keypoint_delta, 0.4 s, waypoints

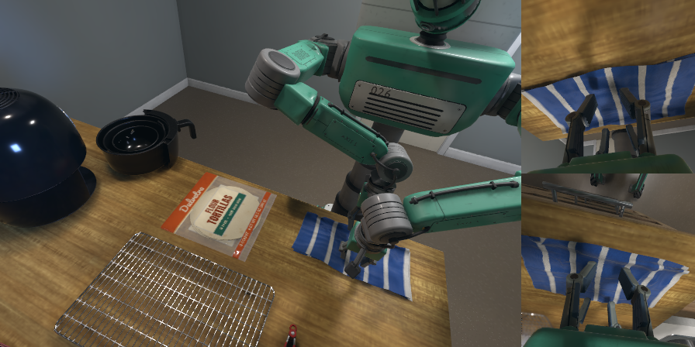R 310 596 419, -8 98 -17, 91 0 -42, 37. L 271 596 332, 8 98 17, -91 0 41, 38. Base. Camera 634, 4 69 72, 100 -6 0

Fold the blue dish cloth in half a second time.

R500524506 L500524507500500499500500499 B500500500
